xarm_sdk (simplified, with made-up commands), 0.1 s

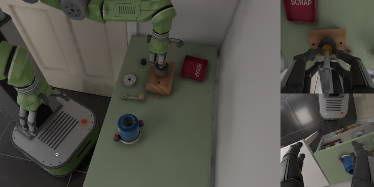R 373 -108 236, 0 0 -100, 0 100 0, 126, tips 18 -74 147, 18 74 147, -18 74 147, -18 -74 147. L 534 338 140, 0 0 -100, 28 -96 0, 23, tips 19 18 146, 18 -20 147, -18 -5 141, -18 4 140. Base. Camera 824 -256 918, -29 45 -84, 85 53 0
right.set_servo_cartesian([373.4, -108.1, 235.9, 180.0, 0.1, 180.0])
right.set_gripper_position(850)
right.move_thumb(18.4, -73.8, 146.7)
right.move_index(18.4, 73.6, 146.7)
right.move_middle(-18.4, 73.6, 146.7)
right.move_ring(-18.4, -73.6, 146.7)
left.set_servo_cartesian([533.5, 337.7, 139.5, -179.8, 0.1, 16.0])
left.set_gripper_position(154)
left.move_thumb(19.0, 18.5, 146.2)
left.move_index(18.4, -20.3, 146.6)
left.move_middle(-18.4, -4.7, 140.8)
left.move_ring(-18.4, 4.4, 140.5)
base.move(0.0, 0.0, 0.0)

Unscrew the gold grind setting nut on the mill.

right.set_servo_cartesian([373.4, -108.6, 235.8, 179.9, 0.2, 180.0])
left.set_servo_cartesian([538.9, 330.3, 140.6, -179.8, 0.2, 46.0])
left.set_gripper_position(53)
left.move_thumb(18.8, -20.7, 121.6)
left.move_index(18.4, 32.8, 106.7)
left.move_middle(-18.4, 30.1, 113.4)
left.move_ring(-18.4, -30.0, 114.2)
base.move(-0.1, -0.1, 0.0)
